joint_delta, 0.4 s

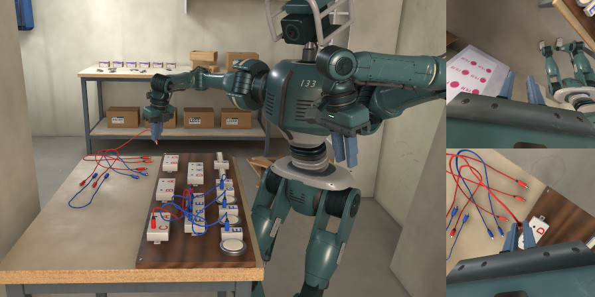R joints 106 109 -103 129 -103 99 -69, 257 -481 981, -1 -19 -98, -100 3 0, 11. L joints 130 53 -117 93 -64 110 13, 412 332 1142, -24 11 -97, -39 -92 -1, 26. Torso joints 412. Base. Camera 1209 678 1432, -72 -62 -31, -66 75 3

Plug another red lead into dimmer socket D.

R431395463596395605816496 B500500500
